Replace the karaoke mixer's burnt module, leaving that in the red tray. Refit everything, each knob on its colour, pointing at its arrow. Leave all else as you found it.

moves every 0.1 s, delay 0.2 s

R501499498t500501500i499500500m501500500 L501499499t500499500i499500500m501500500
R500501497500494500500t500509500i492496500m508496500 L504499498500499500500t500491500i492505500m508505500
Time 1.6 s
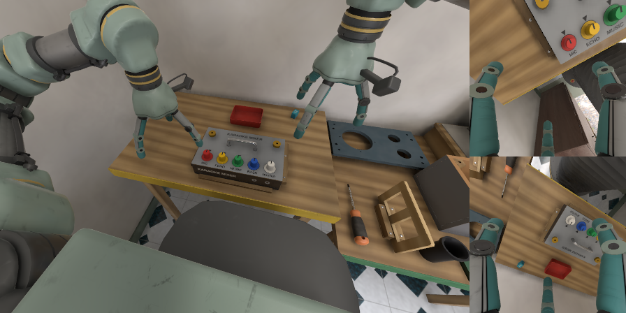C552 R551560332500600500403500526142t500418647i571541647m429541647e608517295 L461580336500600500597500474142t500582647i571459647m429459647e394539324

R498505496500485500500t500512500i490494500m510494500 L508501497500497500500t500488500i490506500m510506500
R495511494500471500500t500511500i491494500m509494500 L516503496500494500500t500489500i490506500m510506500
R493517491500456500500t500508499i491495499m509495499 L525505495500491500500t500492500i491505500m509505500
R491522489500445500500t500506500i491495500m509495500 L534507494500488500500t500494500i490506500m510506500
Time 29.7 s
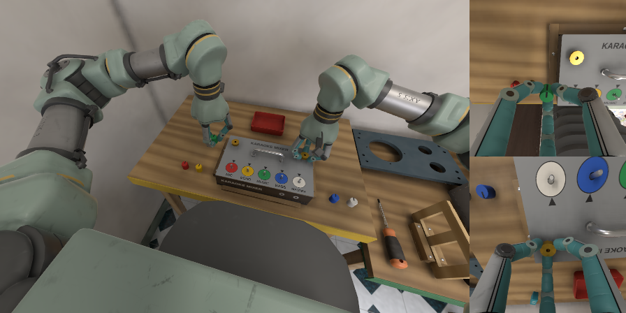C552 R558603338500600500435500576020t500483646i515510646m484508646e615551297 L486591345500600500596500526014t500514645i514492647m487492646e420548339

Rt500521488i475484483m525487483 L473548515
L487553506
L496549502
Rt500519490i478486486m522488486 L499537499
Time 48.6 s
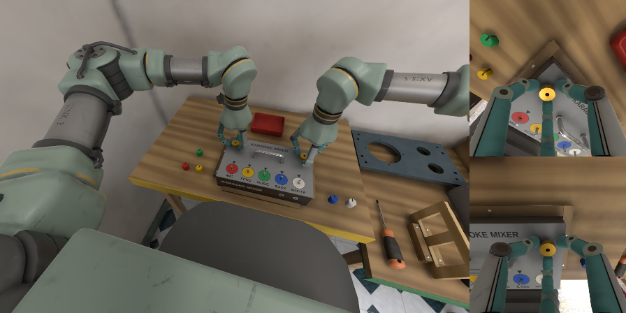C552 R558604338500600500563500422031t500476647i521512646m479512647e613532296 L504604352500600500557500582032t500524647i521488647m480488647e434543343

R500499499500570500500 L500498499500569500500
R500499499500569500500 L500499499500569500500
R500499499500569500500 L499499499500569500500
R500499499500569499500 L499499499500569500500
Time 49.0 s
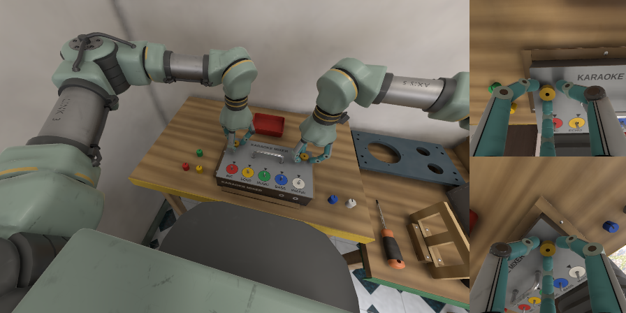C552 R558604338500600500484500401032t500476647i521512646m479512647e614536296 L504604352500600500599500513032t500524647i521488647m480488647e435539343

R499499499500570499500 L500498499500570500500
R499499499500570499500 L500499499500570500500
R499499499500569500500 L500499499500570500500
R500499499500569500500 L499499499500569500500
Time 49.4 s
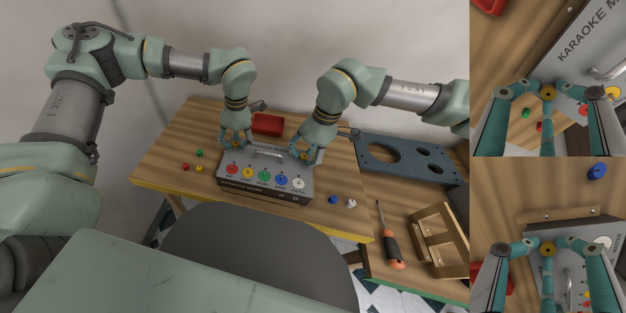C552 R558604338500600500416500446032t500476647i521512646m479512647e615541296 L504604352500600500576500435032t500524647i521488647m479488647e435534342

R500499499500569500500 L500498499500569500500
R500499498500570500500 L500499499500569500500
R500499499500564500500t500505500i496498500m504497500 L500499498500564500500t500495500i495503500m504503500
R500499499500555500500 L500499499500555500500
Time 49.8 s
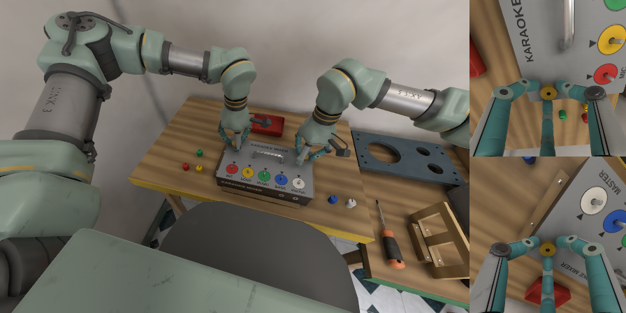C552 R558604338500600500403500526032t500476647i521512646m479512647e615546296 L504604352500600500502500400032t500524647i521488647m479488647e436530342

R500499499500539500500t500505500m504497500 L500498499500539500500t500495500i495503500m504503500
R499498499500522499500t500505500i496498500m505498500 L500499499500522501500t500500499i494503500m504503500
R499499499500501500500t500501500i499500500m501500500 L499498499500501500500t500500499i494503499m505502500
R499499499500481500500t500507497i492496497m508495496 L499499499500481500500t500495498i495503497m504502498
